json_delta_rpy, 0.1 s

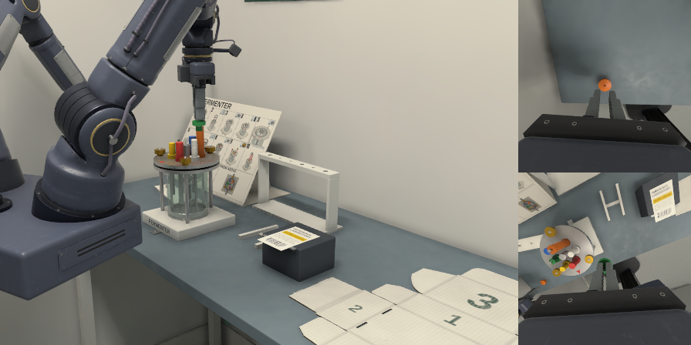R 419 -161 1075, 0 0 -100, -62 -78 0, 4. L 490 283 842, 0 0 -100, -40 -92 0, 16. Base. Camera -599 -899 1290, 84 47 -27, 49 -87 0

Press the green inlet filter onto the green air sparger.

{"right": {"position": {"x": 12.2, "y": 20.0, "z": 3.7}, "grip": 0.00}}
